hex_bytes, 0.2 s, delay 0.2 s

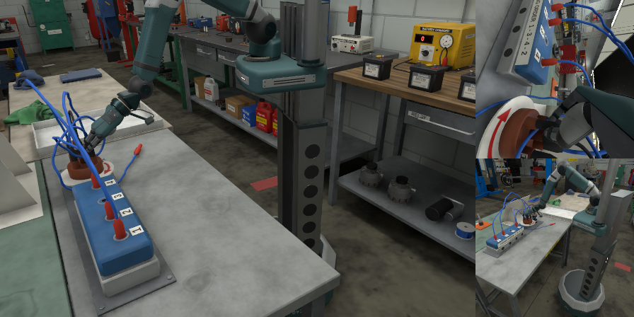R -468 434 984, -67 73 12, -26 -8 -96, 4, tips 12 32 123, 16 56 126, 7 46 63. Base. Camera 1414, -2 45 89, 100 5 0

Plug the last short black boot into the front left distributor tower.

7DF80C7D7800800800FFF800800800800800800800800800800800800
